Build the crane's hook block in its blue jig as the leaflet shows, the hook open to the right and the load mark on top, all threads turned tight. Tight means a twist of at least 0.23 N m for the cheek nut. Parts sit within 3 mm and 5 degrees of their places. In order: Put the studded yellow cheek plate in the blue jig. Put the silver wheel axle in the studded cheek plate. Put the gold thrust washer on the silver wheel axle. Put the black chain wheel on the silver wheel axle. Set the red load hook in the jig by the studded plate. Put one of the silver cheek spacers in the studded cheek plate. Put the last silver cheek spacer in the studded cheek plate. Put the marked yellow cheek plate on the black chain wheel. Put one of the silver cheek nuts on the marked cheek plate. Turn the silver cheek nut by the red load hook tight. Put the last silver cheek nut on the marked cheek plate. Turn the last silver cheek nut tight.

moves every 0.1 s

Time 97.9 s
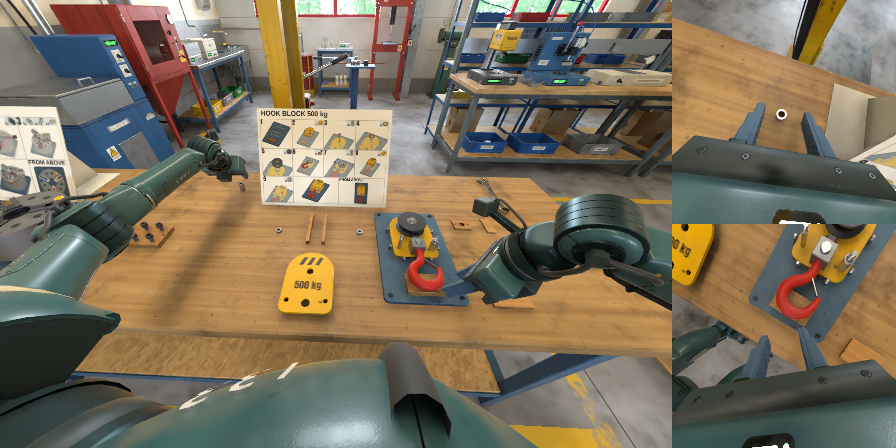C543 R557592308477593529576499565040e629558249 L418602424496573568600500506047e407562312 E514543

L500519507
L500519505
L499517502
L500512501
L500507500
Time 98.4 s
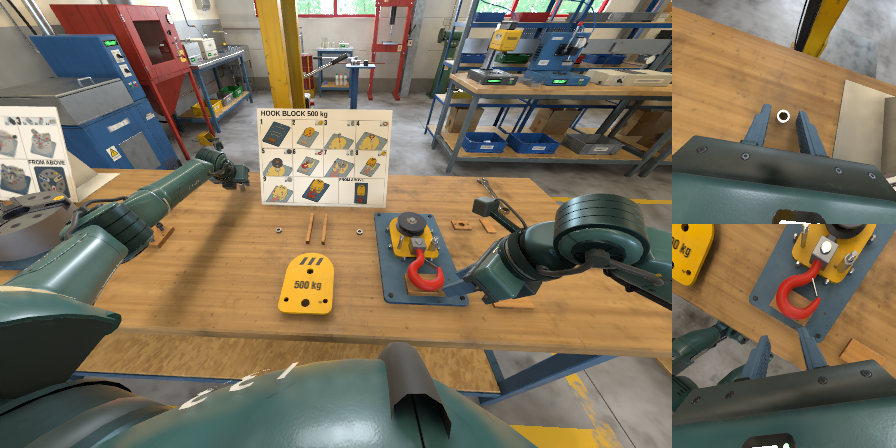C543 R557592308477593528576499565040e629558249 L418611426495574567600500507036e413564314 E514543

hold
hold
L500500499499500501477
hold
L500499500500500500500
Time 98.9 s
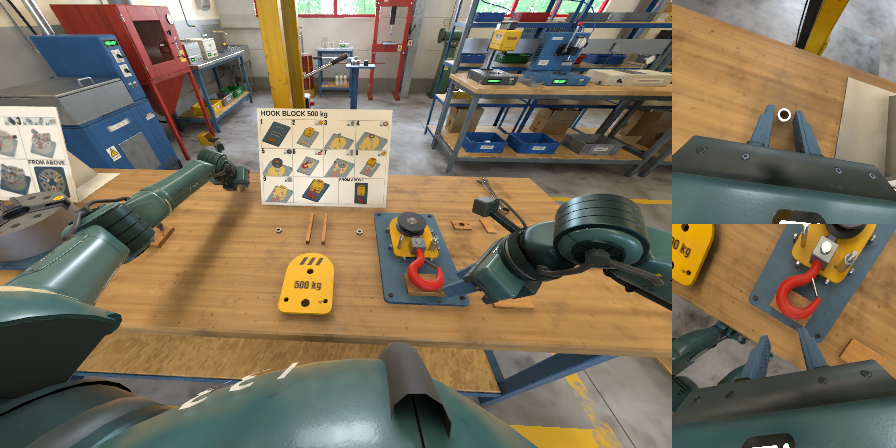C543 R557592308477593528576499565040e629558249 L417612426495574567600501507023e413564315 E514543

hold
L500500500
hold
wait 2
L500490500500501500500
L501479500500503500500
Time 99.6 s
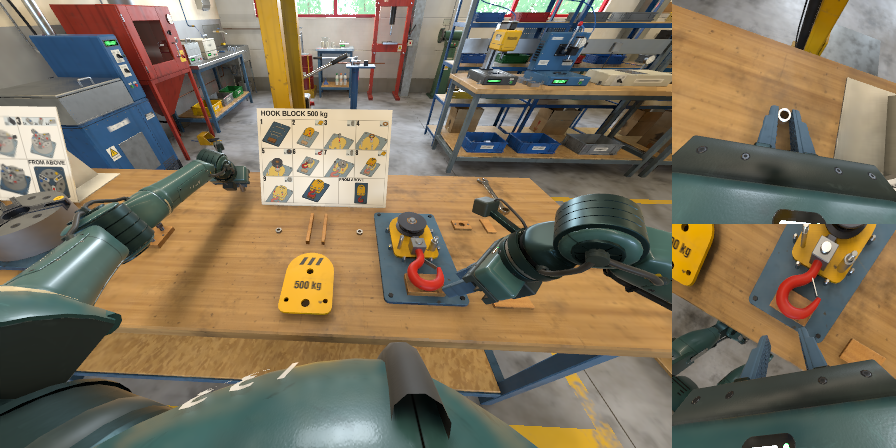C543 R557592308477593528576499565040e629558249 L418611426495574567600501507017e412564314 E514543

L503466496500507500500
L507458491500511499500
L513457481500513499500
L519464472499514499500
L525477463499514500500
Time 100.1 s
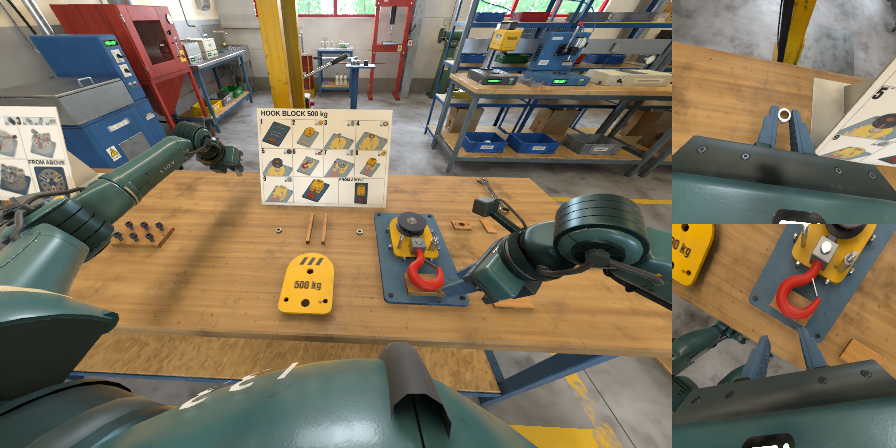C543 R557592308477593528576499565040e629558249 L423591418508574567599500488017e401558309 E514543

L528490457499512500500
L533498457500511499500
L537500459500510499500
L542501463499510499500
L545502467499511500500
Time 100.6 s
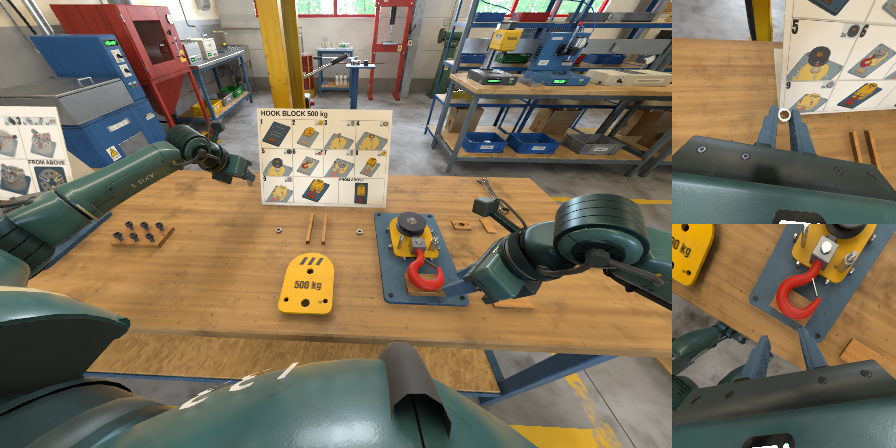C543 R557592308477593528576499565040e629558249 L441588396521574564595500468017e390557298 E514543

L548502471499511500500
L550501474499510499500
L552501477500510499500
L552501479500510500500
L552501479500510500500e517507515
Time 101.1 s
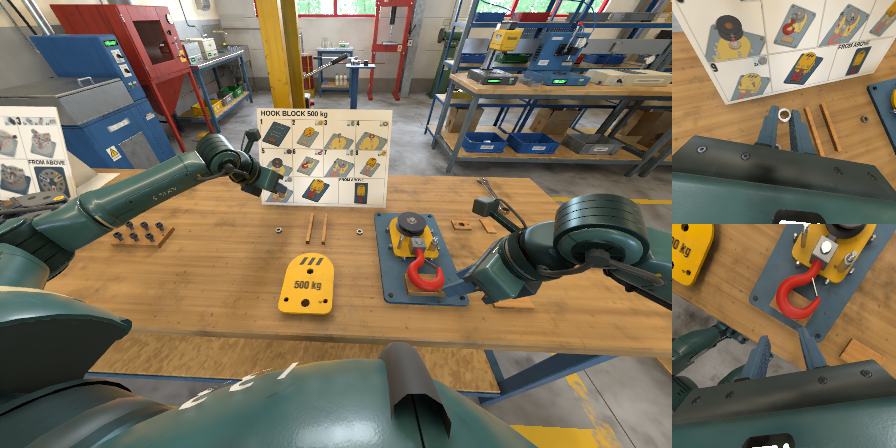C543 R557592308477593528576499565040e629558249 L467588382533574559587500451017e394560301 E514543

L552500480500510500500e519506516
L551500480500509500500
L552500480500509499500
L552500479500509499500
L551500479500510500500
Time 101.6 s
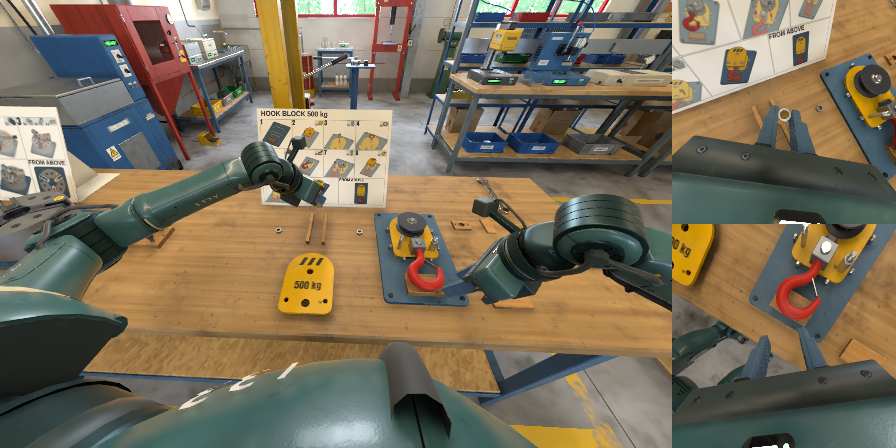C543 R557592308477593528576499565040e629558249 L495589371543574552577500436017e406565310 E514543

L551500479500510500500
L551501480500509500500
L551500480500509500500
L551500479500510500500
L551500479500510500500
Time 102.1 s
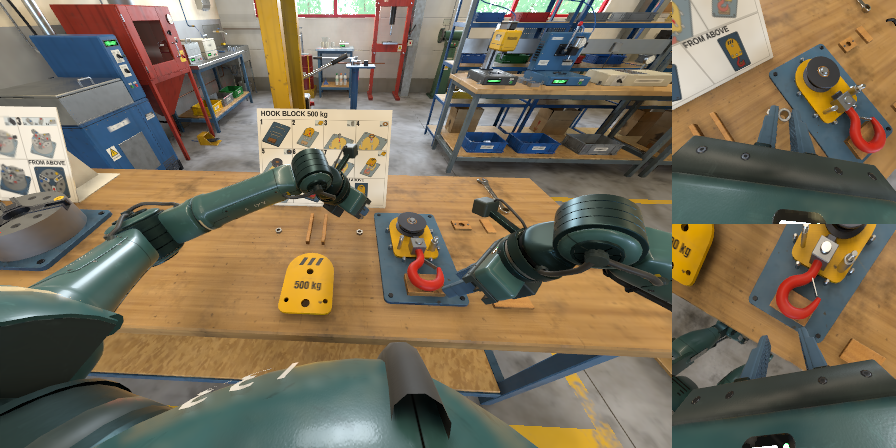C543 R557592308477593528576499565040e629558249 L522589360551574543565500424017e425569318 E514543

L551501479500510499500e537501510
L549504479500510499500
L543507481500511500500
L528509487500509500500
L514509494500505499500
